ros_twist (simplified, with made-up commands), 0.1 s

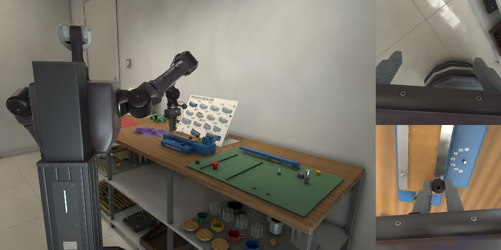R 504 -367 864, 0 0 -100, -83 56 0, 20. L 552 184 650, 0 0 -100, 0 -100 0, 110. Base. Camera -956 -354 1237, 97 -7 -23, -7 -100 2

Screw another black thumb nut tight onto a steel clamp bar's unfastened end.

right_twist: {linear: {x: 0.008, y: 0.003, z: -0.003}, angular: {x: 0.00, y: 0.00, z: 0.00}}
right_gripper: {position: 0.000}
left_twist: {linear: {x: 0.006, y: 0.002, z: -0.006}, angular: {x: 0.00, y: 0.00, z: 0.00}}
left_gripper: {position: 0.110}
cmd_vel: {linear: {x: 0.000, y: 0.000}, angular: {z: 0.00}}
